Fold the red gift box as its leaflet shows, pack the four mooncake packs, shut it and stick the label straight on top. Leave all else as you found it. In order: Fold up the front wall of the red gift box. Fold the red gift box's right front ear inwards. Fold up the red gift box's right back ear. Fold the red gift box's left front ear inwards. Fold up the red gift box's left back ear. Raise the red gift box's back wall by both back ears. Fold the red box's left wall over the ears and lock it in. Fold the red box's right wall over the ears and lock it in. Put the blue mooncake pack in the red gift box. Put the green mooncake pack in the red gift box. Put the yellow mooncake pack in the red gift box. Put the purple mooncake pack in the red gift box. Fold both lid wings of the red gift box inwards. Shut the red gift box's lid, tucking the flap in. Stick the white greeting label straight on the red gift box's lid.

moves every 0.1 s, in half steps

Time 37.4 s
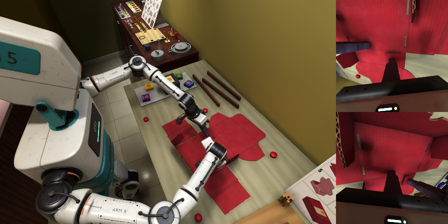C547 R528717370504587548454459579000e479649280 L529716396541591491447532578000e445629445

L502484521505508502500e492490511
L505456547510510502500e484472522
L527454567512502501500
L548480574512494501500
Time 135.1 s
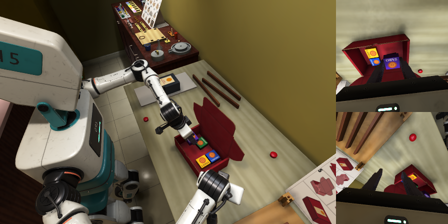C547 R531679311527592529413510548070e461631238 L505693377530594517451500587052e451626433

L500520500500500500497
L500558500
L503586501e504542498
Re500504500 L504594503e501540497
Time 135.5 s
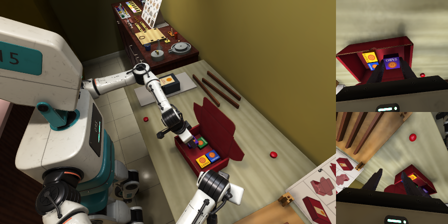C547 R531679311527592529413510548070e461631238 L505702377530594517451500587052e451632432

L505580502
L506554503
L508524502499500498513
L504510503
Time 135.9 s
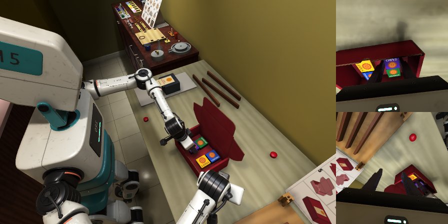C547 R531679311527592529413510548070e461632238 L506716378530594517451500587051e451638431

hold
hold
hold
hold
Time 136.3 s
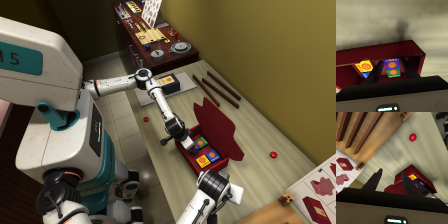C547 R531679311527592529413510548070e461632238 L507717378530594517451500587064e451638432

L500488500
L500470500
L499444498
L497414499
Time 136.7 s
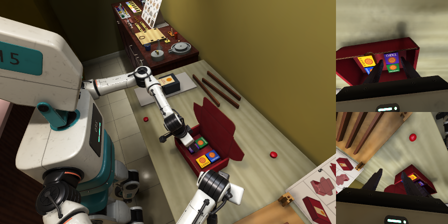C547 R531679311527592529413510548070e461632238 L506708378531594517451500587064e451635432

L495400507501504502500e495446512
L492398520503514501500e485440528
L493410533504524503500e479450541
L491430548506530503500e473464551
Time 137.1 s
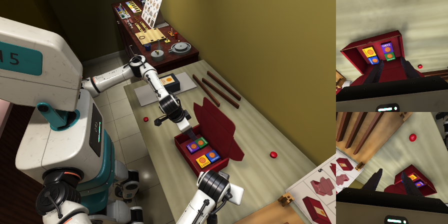C547 R531679311527592529413510548070e461632238 L505687383532594514463498593064e448624438

L493450556505534502476e467476558
L492466558505536502500
R511500508504494498500 L492474558506538503500
R532500522509482495500 L492478557506538503500
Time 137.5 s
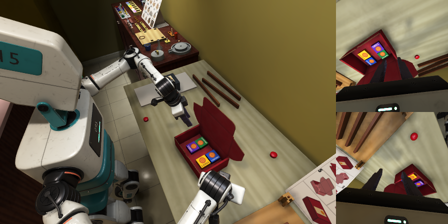C547 R532679311527591531412510547070e462632238 L503680394534594510487494599040e441620451

R546502532513474495500 L492478558508536502500
R553502535515472494500 L494478557507536501500
R552500534514470492500 L496478556505536502500
R549500533514472492500 L498480556506536503500
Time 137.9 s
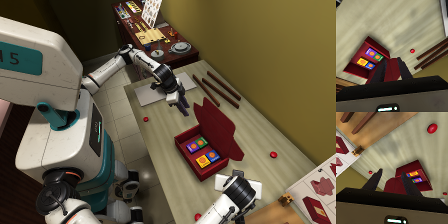C547 R544679319521586547404510525070e467635246 L502675408535594504518489598040e432620462

R550498535516472492470 L502484555506538503500
R550500535516472492500 L509488556506538503500e470496525
R549500533513472491500 L517494554506536503500
R548500531513474491500 L526496549507534501500
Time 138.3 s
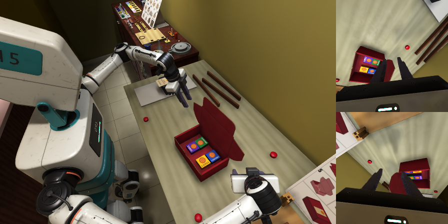C547 R554679327514579560401513505064e474637258 L505672420533594498545486588040e425620468

R537500523511480494500 L523500540504528500500
R519502510505490497500 L513502520503514501500
L503500505502504499500
hold
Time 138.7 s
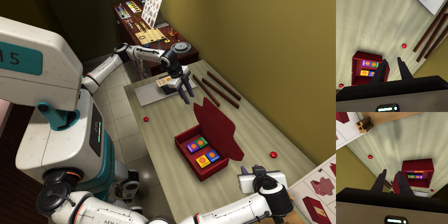C547 R558679329511576564401515499040e478637269 L507672424533595497553484583040e424621469

hold
hold
hold
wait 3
L501500497
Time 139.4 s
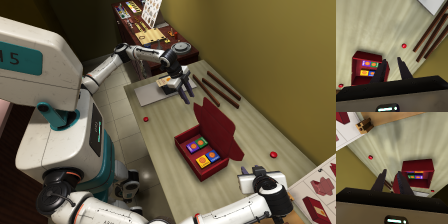C547 R558679329511576564401515499040e478637268 L507672424533594497553484583040e424621469

hold
hold
hold
R490498524 L510500476
